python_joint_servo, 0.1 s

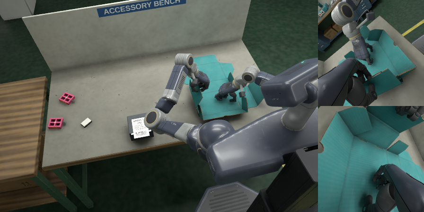R joints 32 56 -81 81 64 -65 -18, 507 -51 2, -6 -12 -99, 47 87 -13, 22, tips 16 22 106, 16 73 108, 6 44 74, -10 40 66, -21 39 59. L joints 31 69 -63 77 83 -92 -49, 513 116 132, 0 18 -98, -2 98 18, 0, tips 17 -35 107, 20 -48 108, 6 -50 72, -10 -41 58, -22 -41 53. Torso joints 545. Base. Camera -312 444 1172, 60 -8 -79, -22 -97 -6
right.servo_j([0.558, 0.985, -1.406, 1.416, 1.115, -1.127, -0.319])
right.gripper.move(0.022)
right.move_thumb(0.016, 0.022, 0.106)
right.move_index(0.016, 0.073, 0.108)
right.move_middle(0.006, 0.044, 0.074)
right.move_ring(-0.010, 0.040, 0.066)
right.move_little(-0.021, 0.039, 0.059)
left.servo_j([0.543, 1.208, -1.105, 1.338, 1.452, -1.606, -0.861])
left.gripper.move(0.000)
left.move_thumb(0.017, -0.035, 0.107)
left.move_index(0.020, -0.048, 0.108)
left.move_middle(0.006, -0.050, 0.072)
left.move_ring(-0.010, -0.041, 0.058)
left.move_little(-0.022, -0.041, 0.053)
torso.move(0.545)
base.move(0.000, 0.000, 0.000)

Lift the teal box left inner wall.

right.servo_j([0.548, 0.981, -1.424, 1.395, 1.108, -1.142, -0.322])
right.gripper.move(0.023)
right.move_thumb(0.016, 0.021, 0.106)
right.move_index(0.016, 0.073, 0.112)
right.move_little(-0.021, 0.039, 0.060)
left.servo_j([0.537, 1.200, -1.102, 1.328, 1.455, -1.598, -0.862])
left.move_thumb(0.018, -0.033, 0.107)
left.move_index(0.020, -0.050, 0.109)
left.move_middle(0.006, -0.047, 0.072)
left.move_ring(-0.010, -0.040, 0.060)
left.move_little(-0.021, -0.041, 0.054)
torso.move(0.544)
